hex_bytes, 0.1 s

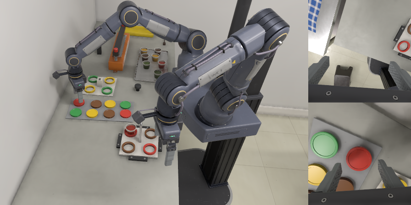R -306 910 1085, 1 100 0, -49 0 87, 66. L 79 661 571, 0 100 0, -24 0 97, 110. Base. Camera 962, 5 65 76, 100 -8 0

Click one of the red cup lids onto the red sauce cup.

800800800800800800656800800800800800800000800800800
